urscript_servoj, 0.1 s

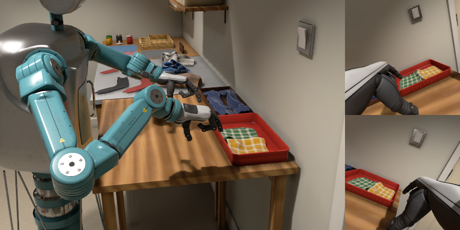R joints 35 53 -28 132 32 -65 64, 521 -203 135, 29 37 -88, 96 -8 28, 54, tips 15 0 125, 15 94 125, 7 44 74. L joints 65 33 -69 133 11 -90 94, 495 51 137, 32 -34 -88, -95 -16 -28, 55, tips 15 1 125, 15 -94 125, 6 -44 74. Torso joints 244. Base. Camera 368 -1234 603, 5 93 -37, 100 -7 -3
servoj([0.6123, 0.9288, -0.4877, 2.2955, 0.5521, -1.1370, 1.1138]) # right
rq_move(110) # right
set_thumb([0.015, 0.000, 0.125]) # right
set_index([0.015, 0.094, 0.125]) # right
set_middle([0.007, 0.044, 0.074]) # right
servoj([1.1307, 0.5774, -1.2093, 2.3166, 0.1986, -1.5794, 1.6463]) # left
rq_move(110) # left
set_thumb([0.015, 0.001, 0.125]) # left
set_index([0.015, -0.094, 0.125]) # left
set_middle([0.006, -0.044, 0.074]) # left
set_torso([0.244])
set_base([0.000, 0.000, 0.0000])

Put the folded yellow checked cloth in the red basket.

servoj([0.5352, 1.0069, -0.4662, 2.3558, 0.5593, -1.0998, 1.1578]) # right
rq_move(111) # right
servoj([1.0807, 0.6717, -1.2120, 2.4211, 0.1972, -1.5782, 1.6644]) # left
set_thumb([0.015, 0.000, 0.125]) # left
set_middle([0.006, -0.044, 0.073]) # left
set_base([0.000, 0.000, -0.0003])
